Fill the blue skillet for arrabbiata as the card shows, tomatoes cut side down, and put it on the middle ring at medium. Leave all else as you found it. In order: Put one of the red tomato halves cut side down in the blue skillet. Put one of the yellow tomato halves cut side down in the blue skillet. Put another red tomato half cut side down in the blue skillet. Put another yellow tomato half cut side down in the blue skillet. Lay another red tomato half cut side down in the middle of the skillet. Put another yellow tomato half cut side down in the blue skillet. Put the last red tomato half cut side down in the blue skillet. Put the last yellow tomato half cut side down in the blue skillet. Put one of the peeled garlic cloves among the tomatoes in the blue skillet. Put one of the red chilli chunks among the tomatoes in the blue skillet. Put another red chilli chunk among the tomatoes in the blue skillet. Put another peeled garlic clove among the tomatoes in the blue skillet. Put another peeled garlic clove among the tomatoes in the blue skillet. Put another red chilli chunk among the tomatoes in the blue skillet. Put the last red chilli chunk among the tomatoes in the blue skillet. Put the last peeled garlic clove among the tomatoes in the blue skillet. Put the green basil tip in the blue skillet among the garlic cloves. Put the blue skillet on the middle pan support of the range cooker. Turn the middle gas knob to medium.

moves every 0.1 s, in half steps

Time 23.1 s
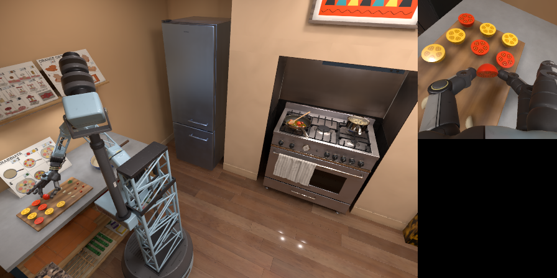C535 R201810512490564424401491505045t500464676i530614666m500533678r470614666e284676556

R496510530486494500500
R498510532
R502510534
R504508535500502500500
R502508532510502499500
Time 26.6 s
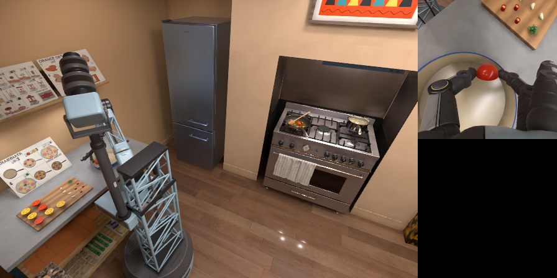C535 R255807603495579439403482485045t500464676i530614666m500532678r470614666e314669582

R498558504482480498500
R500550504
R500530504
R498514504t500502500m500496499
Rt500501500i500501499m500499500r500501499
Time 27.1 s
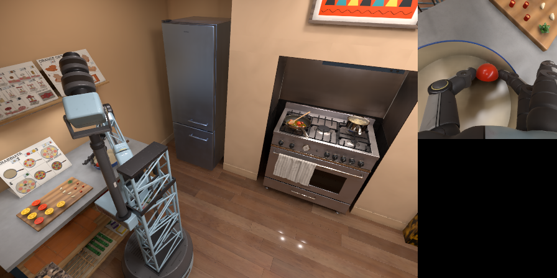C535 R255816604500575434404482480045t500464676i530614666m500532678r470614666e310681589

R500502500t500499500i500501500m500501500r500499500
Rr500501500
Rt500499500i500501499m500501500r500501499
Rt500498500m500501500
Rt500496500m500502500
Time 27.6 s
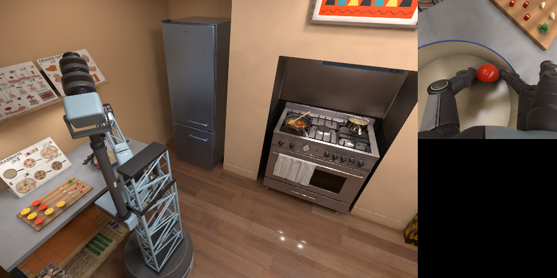C535 R255816604500576434404482480048t500464676i530614666m500535678r470613666e310681589

Rm500502500r500499501
Rt500495500r500498502
Rr500499501
Rm500502500r500501500
Rt500496501
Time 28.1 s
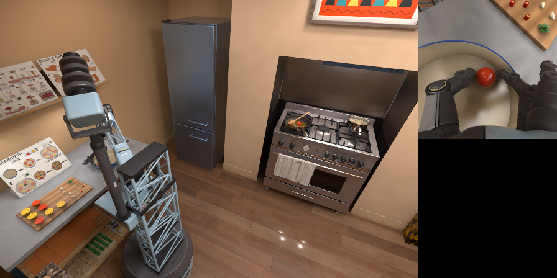C535 R255816604500576434404482480050t500461675i530614666m500535678r470613667e309681589

Rm500503500
hold
hold
Rm500503500
R500496498
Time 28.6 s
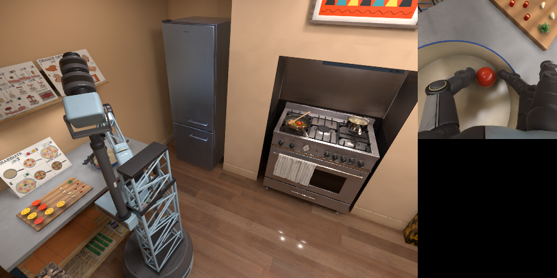C535 R255816604500576434404482480052t500460675i530614666m500535678r470613667e309681589

R500480498
R495460487504498500500t500496500i500501499m500507500r500503498
R486442464512498501500t500498500i500506495r500507494
R474438434518498502500t500499500i500508493m500504501
R461448407526498503500i500508493r500508493e496408401
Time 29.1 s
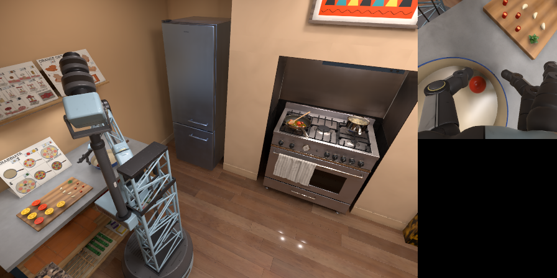C535 R251804595499581442404483478062t500457676i530619661m500542678r470619662e311669580

R456464394532498504500i500506495m500499500r500506495e494410386
R455474386534498506500r500505496e496418385
R457482386534498506500
R457486390532498506500
R459488392532496506500
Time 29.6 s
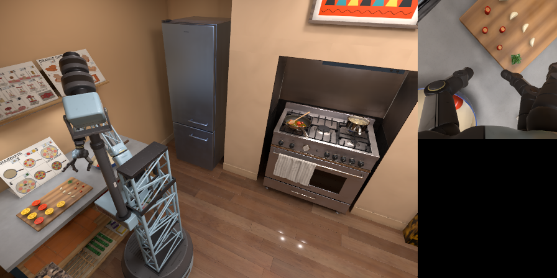C535 R240799567496595468405486472060t500457676i530624657m500541678r470625657e310650552

R462490399529496508500
R463490405527496507500e504468420
R463494405527498507500e506476436
R462494401529498508500e505480442
R462494397529496508500e499486437
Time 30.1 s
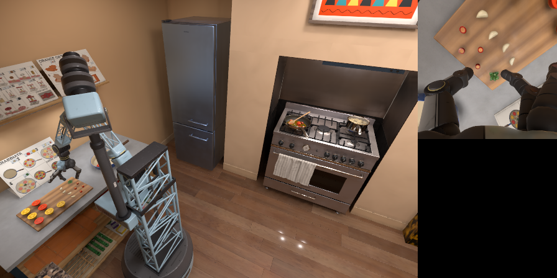C535 R230798541490599493407488466060t500457676i530624657m500541678r470625657e310642531

R462496401529496508500e490492432
R463500405527496509500e485496428
R463498405527496509500e481500427
R465498407527496509500e479504427
R465500407527496509500e474510428
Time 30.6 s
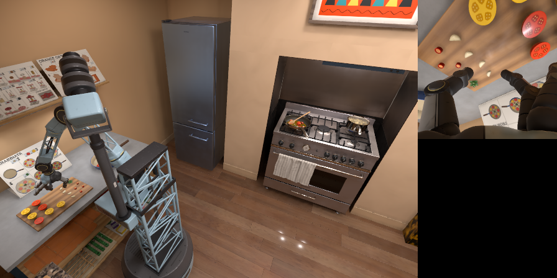C535 R221797519484598514409491460060t500457676i530624657m500541678r470625657e306641513

R463502407527496509500e472516432
R463504403527496509500e465522439
R460506396529496512500e454532448
R459506392531496514500e446540449
R458508396531494514500e450544433
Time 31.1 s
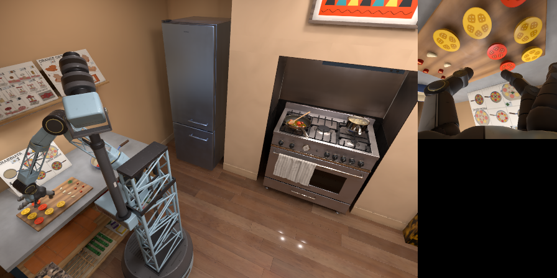C535 R210798490473588539411494455060t500457676i530624657m500541678r470625657e296648498

R461510403529494514500e456546416
R467512409527494511500
R468514414525496511500
R476516435519496510500
R487514460511496507500
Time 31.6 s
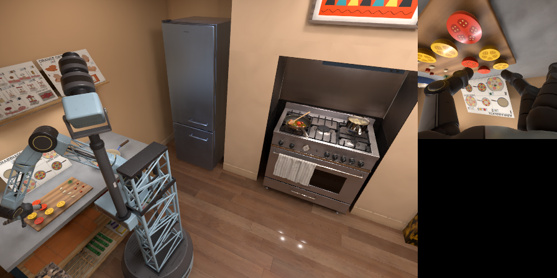C535 R201802469464575555414496450060t500457676i530624657m500541678r470625657e286660477

R496508485506498503500
hold
hold
hold
hold
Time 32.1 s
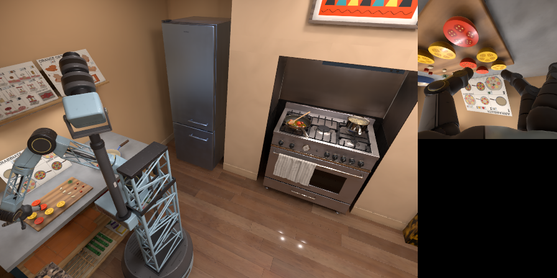C535 R201802468463574556414496449060t500457676i530624657m500541678r470625657e285662475

R500500500
hold
hold
R500512500
R500528500
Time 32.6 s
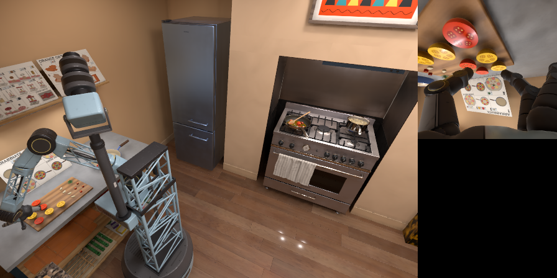C535 R201804468463574556414496449060t500457676i530624657m500541678r470625657e285662474

R500544500
R500550500
R500542500
R500526500
R502510500
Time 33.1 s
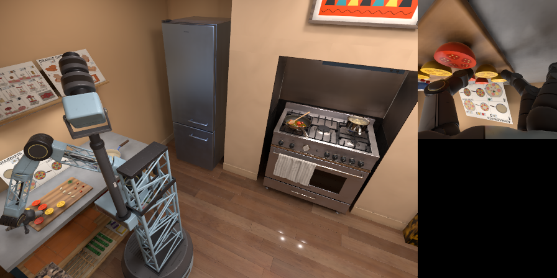C535 R201814468464574556414496450060t500457676i530624657m500541678r470625657e280669471

hold
R500500500
Rt500502500m500499500
Rt500505500m500495500
Rt500509500m500492500
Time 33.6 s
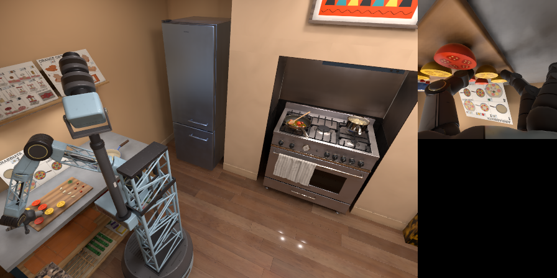C535 R201814468463574556414496449056t500459676i530624657m500538678r470625657e280669471

Rt500511500m500489500
Rt500501500m500499500
Rt500502499i500496503m500496499r500498502
Ri500493506r500495504
R500500500500500498500t500504499i500492506m500494499r500494505
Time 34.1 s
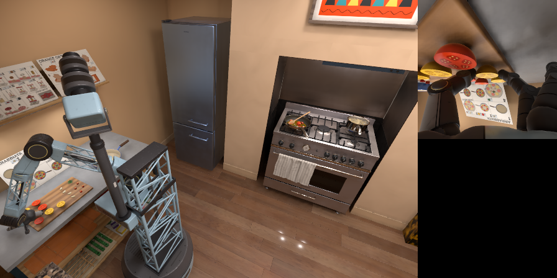C535 R201814468464574556414496449046t500464676i530620661m500533678r470621660e280669471

Ri500493505r500495504
Ri500493505r500494505
Rr500494504
R502496502498500500500
R501486506494500497500
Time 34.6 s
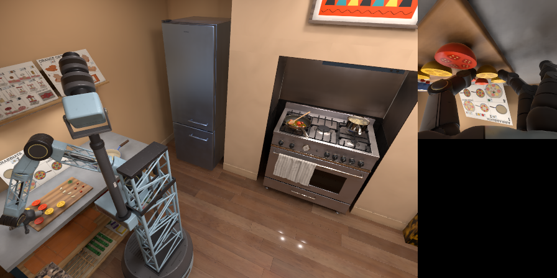C535 R201814468464575555414496449045t500464676i530612667m500533678r470613666e280669472

R502472514487502494500i500499501r500497502
R502462532472504484500e526450572
R502456547458504477500e535438595
R502460551453504476500e532446601
R502472549454506478500e522464597
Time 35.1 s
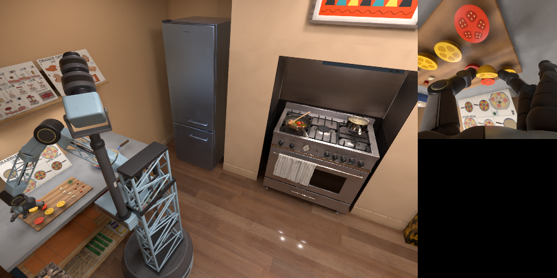C535 R202805477478593531412495453045t500464676i530611668m500533678r470610668e286657489

R500482546456506481500e512480598
R500488546456504481500e506492601
R500488546456504481500e502500603
R501492544454504480500e497512604
R500496546454504480500e493520606
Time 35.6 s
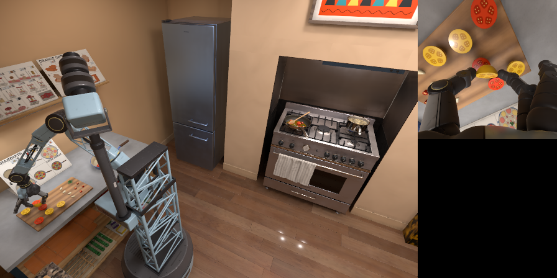C535 R203802487495600495409494459045t500464676i530611668m500532678r470610668e288655514

R502498551452504480500e489528605
R503502555448504480500e485540609
R505506559442506479500e479554608
R504512563438506478500e471568603
R503516561436504478500e467586603
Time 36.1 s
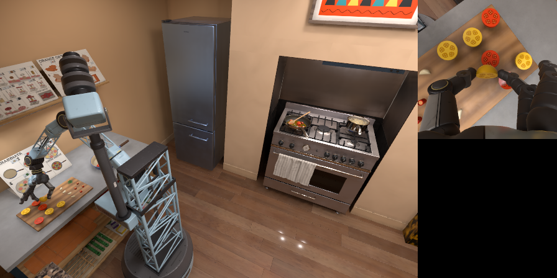C535 R204803501511586450407492465045t500464676i530611668m500532678r470610668e284665539

R503526557440504481500e468602611
R504534553446504483500e474610612
R501532544461502489500
R498530536477502493500
R492520529
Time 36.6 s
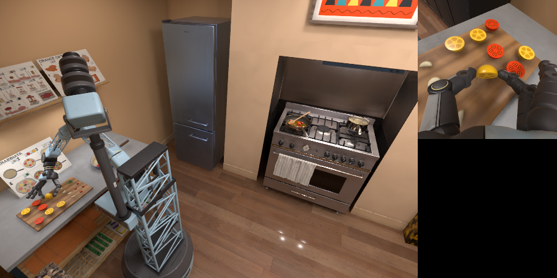C535 R204810512518562424405491470045t500464676i530611668m500532678r470610668e278688562

R492514531496500498500
R490510533
R490512533500500500500
R490508531506502503500
R490508529515502506500
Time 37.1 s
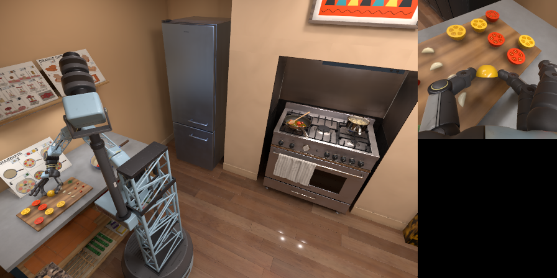C535 R201812521517564425405491471045t500464676i530611668m500532678r470610668e277693565

R493504521533502510500
R496498516547504512500
R500482514549502514500
R508470521541496513500
R521458547525484509500
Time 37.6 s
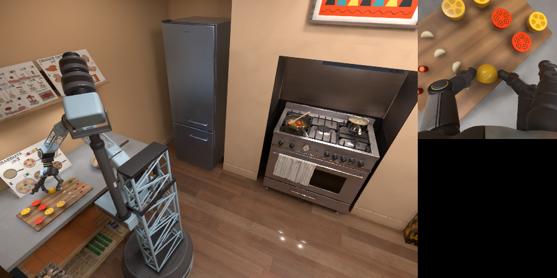C535 R201811526509585449405492468045t500464676i530611668m500532678r470610668e281675551

R534450571509474505500
R543456596502466502500
R548466602500460502500
R550476605498456502500
R551482609498456502500
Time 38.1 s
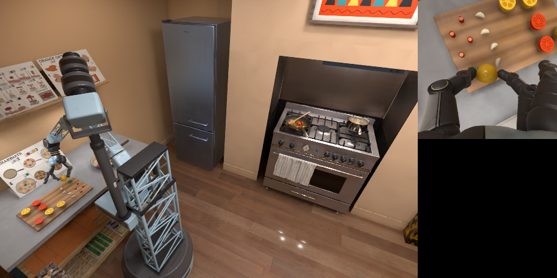C535 R213800552521588458422489438044t500464676i530611668m500532678r470610668e289671558

R553486611498458502500
R553488609498458500500e512512534
R553492609498456500500e510514531
R551496609496456500500
R553496609496456500500
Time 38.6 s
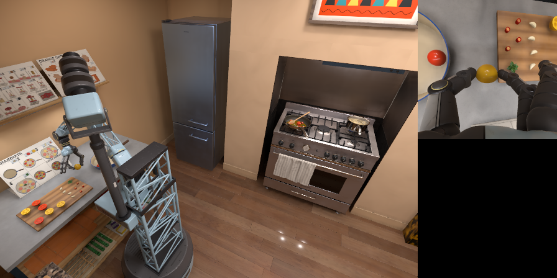C535 R227798581534588466452485414044t500464676i530611668m500532678r470610668e294673568

R553498609498456500500
R554502607498458500500
R554504607498458500500
R550508603498460500500
R545510592498464500500
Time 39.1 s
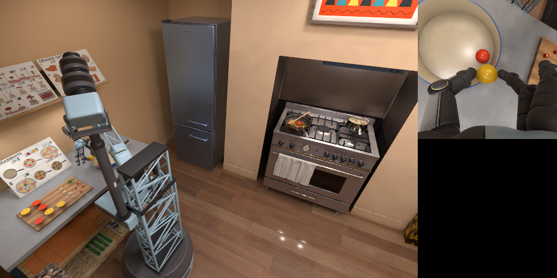C535 R241798609543588479487483402044t500464676i530611668m500532678r470610668e299677577

R533514564498472500500
R521514541500482500500
R508506517
hold
R500500500
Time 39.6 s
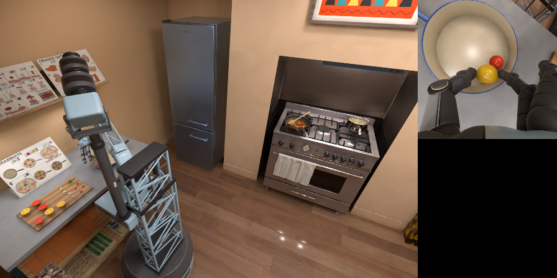C535 R245800616545588483497482402044t500464676i530611668m500532678r470610668e300679580

hold
hold
R500512500501498494500
R500528500501498490500
R500548498499498490500
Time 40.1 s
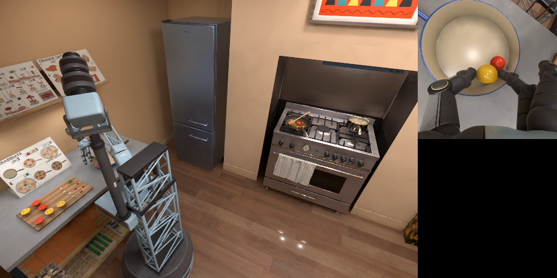C535 R245804616549585484497483402044t500464676i530611668m500532678r470610668e298682580

R500558498499498492500
R500554500
R498544500500500498500
R500526500
R498514500t500502500m500497500
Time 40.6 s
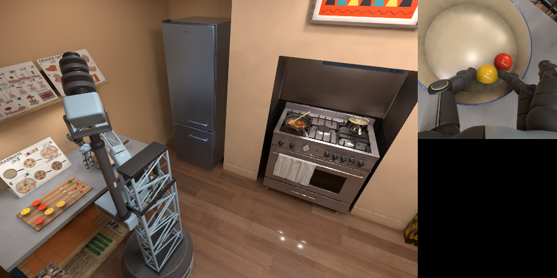C535 R245815616552584483497482402044t500464676i530611668m500532678r470610668e293691583

Rt500501500m500499500
Rt500499500m500501500
hold
Rt500498500m500501500
Rm500501500
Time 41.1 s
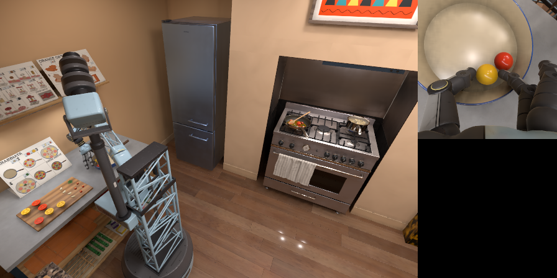C535 R245816616552584484497482402047t500463676i530611668m500534678r470610668e293692583

Rt500497500m500502500
Rt500498500i500506496m500503500r500506496
Ri500509493r500510493
Ri500510492r500511492
Ri500508493r500508493
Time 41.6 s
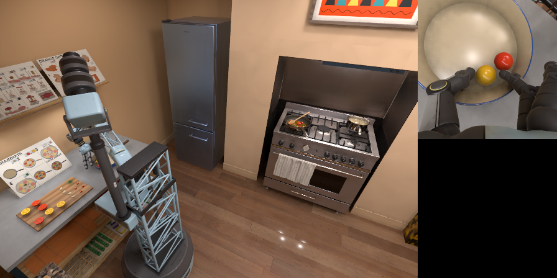C535 R245816616552584484497482402052t500461676i530620661m500537678r470621660e293691583

Rr500505496
Ri500503497r500503498
Rr500505496
Ri500501499r500503497
R500498498
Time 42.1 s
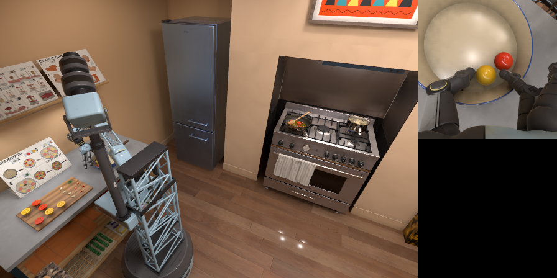C535 R245816616552584484497482402052t500461676i530624657m500537678r470625657e293691583

R500484498i500501500
R497468492502502502500t500498500m500502500
R486454468503512510500t500496500m500504500
R475448441504520519500
R464454417505528525500
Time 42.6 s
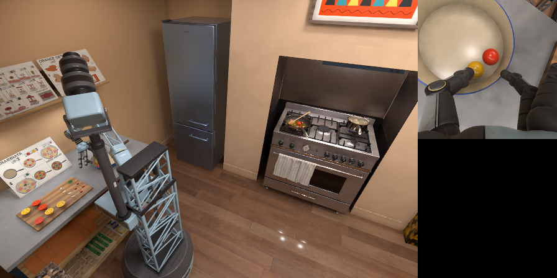C535 R241806608542589481489484402058t500458676i530625657m500540678r470625657e297682579

R457468402507532529500
R454480396508534531500
R454482394510534533500
R455486392510534531500
R455488392512534532500
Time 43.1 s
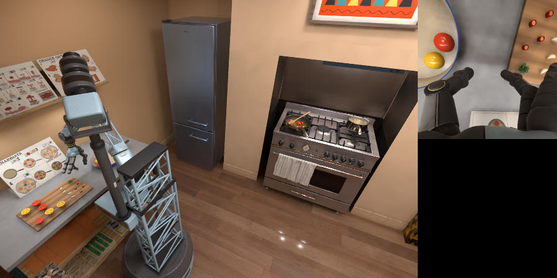C535 R228801580511598482464487408059t500458676i530625657m500540678r470625657e305662566

R453492392515534530500
R455490390516534530500
R456494394519532528500
R458494400519530524500e498462415
R462496413516526520500e494476431
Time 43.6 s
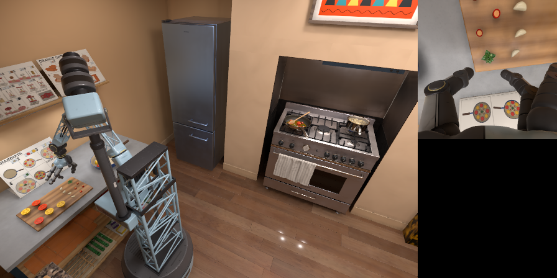C535 R216800553485599499441490420059t500458676i530625657m500540678r470625657e306649544

R468498428514520518500e491482439
R473498436514518516500e488486436
R473498436514516514500e482490429
R475500441513516512500e479494425
R477502443513516510500e477498421
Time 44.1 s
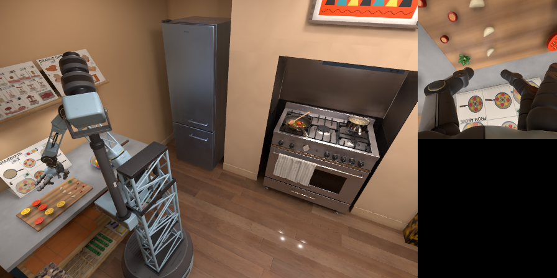C535 R209800537474596513429491430059t500458676i530625657m500540678r470625657e303646527

R474500445513516510500e480502419
R474500445515516510500e480504419
R475500443515516510500e480508419
R473500440517518510500e477510421
R471500438517518510500e474516428
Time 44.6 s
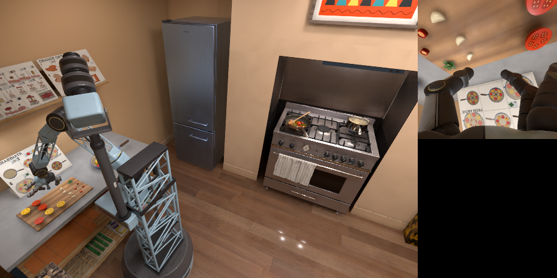C535 R202800522470591530420493440059t500458676i530625657m500540678r470625657e297647507

R468502432519520510500e469524436
R462506417523524513500e457538436
R455508404527526513500e445552435
R455510404529526512500e443560423
R462510417525522509500
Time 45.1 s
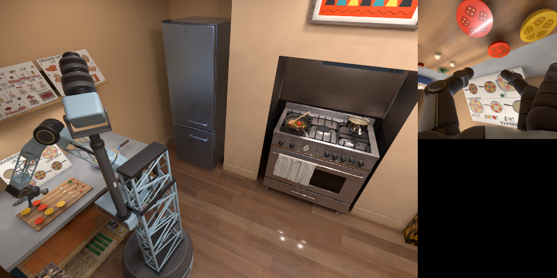C535 R192801501471579554409496458059t500458676i530625657m500540678r470625657e285658490

R475510441517516506500
R486508466510508503500e484530448
R495504489
R498500496502500500500
hold
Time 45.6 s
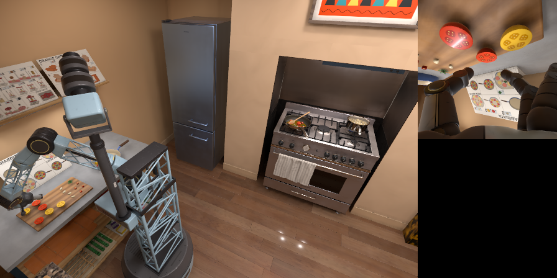C535 R189802495473575561407496463059t500458676i530625657m500540678r470625657e281665479

hold
hold
R502512502
R500528502
R500544500
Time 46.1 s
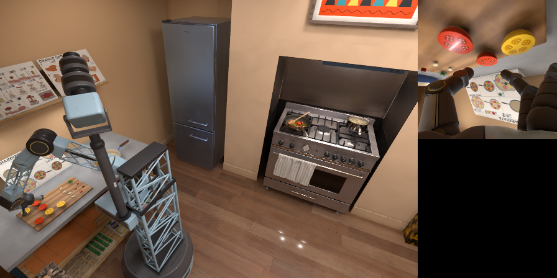C535 R189806495473574561407497463059t500458676i530625657m500540678r470625657e280667478

R500550500
R502542500
R502526500
R502510500
hold
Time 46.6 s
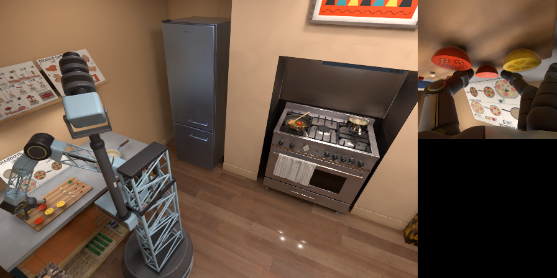C535 R189814495473574561407497463059t500458676i530625657m500540678r470625657e276672476

hold
Rt500501500m500498500
Rt500505500m500495500
Rt500508500m500491500
Rt500511500m500489500
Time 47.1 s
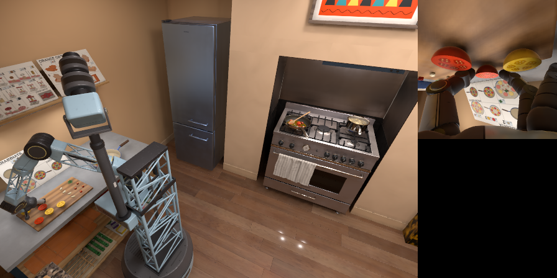C535 R189814495473575561407497463049t500462676i530625657m500534678r470625657e276672476

Rt500501500m500498500
Rt500502500i500497502m500496499r500495504
Rt500501499i500495504r500493506
Rt500504499i500495504m500494499r500493506
Ri500492506r500493505
